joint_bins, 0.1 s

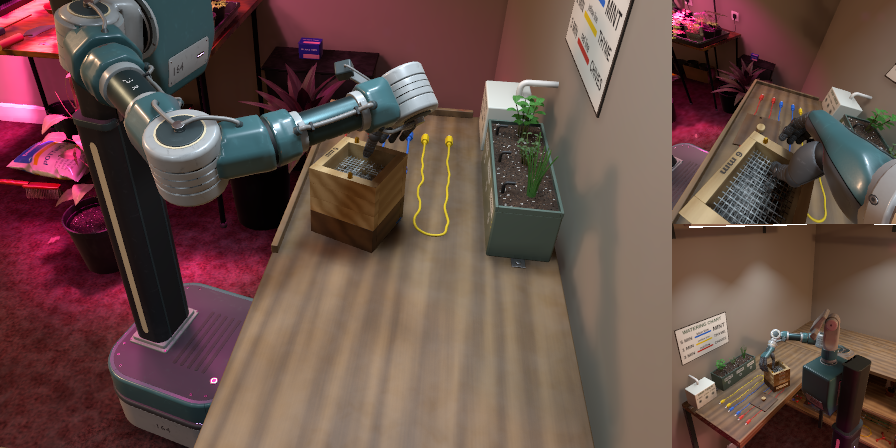R joints 78 35 -76 85 123 -77 -39, 487 2 150, -37 10 -92, -2 99 11, 38, tips 15 25 124, 21 76 126, 3 79 126, -12 87 122, -28 90 109. Torso joints 639. Base. Camera 765 -879 668, -29 74 -60, 93 37 0

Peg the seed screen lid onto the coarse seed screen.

135 131 125 139 126 136 137 129 128 128 128 128 127 128 128 127 128 128 127 128 128 128 128 128 128 128 128
